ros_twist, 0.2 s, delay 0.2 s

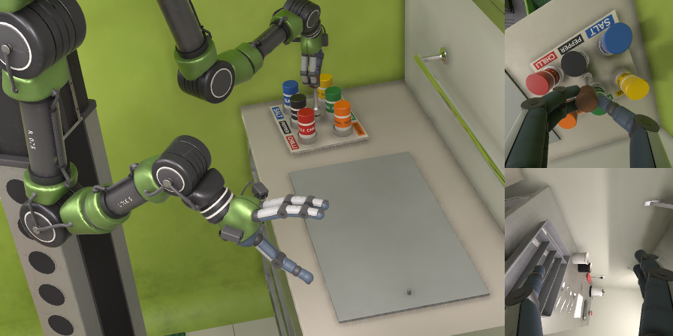R 532 -257 405, 98 -6 -20, 20 -2 98, 126, tips 0 -75 146, 12 74 147, -12 74 147. L 274 705 147, -1 -1 -100, 6 100 -1, 22, tips 0 19 143, 12 -20 146, -12 -20 145. Base. Camera 836 -1209 1246, -31 76 -57, 95 31 -10

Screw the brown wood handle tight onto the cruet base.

right_twist: {linear: {x: 0.000, y: 0.000, z: 0.000}, angular: {x: 0.00, y: 0.00, z: 0.00}}
right_gripper: {position: 0.126}
right_thumb: {thumb_x: 0.000, thumb_y: 0.000, thumb_z: 0.000}
right_index: {index_x: 0.000, index_y: 0.000, index_z: 0.000}
right_middle: {middle_x: 0.000, middle_y: 0.000, middle_z: 0.000}
left_twist: {linear: {x: -0.002, y: -0.001, z: -0.001}, angular: {x: -0.01, y: -0.02, z: 2.07}}
left_gripper: {position: 0.025}
left_thumb: {thumb_x: 0.000, thumb_y: 0.000, thumb_z: 0.000}
left_index: {index_x: 0.000, index_y: 0.000, index_z: 0.000}
left_middle: {middle_x: 0.000, middle_y: 0.000, middle_z: 0.000}
cmd_vel: {linear: {x: 0.000, y: 0.000}, angular: {z: 0.00}}
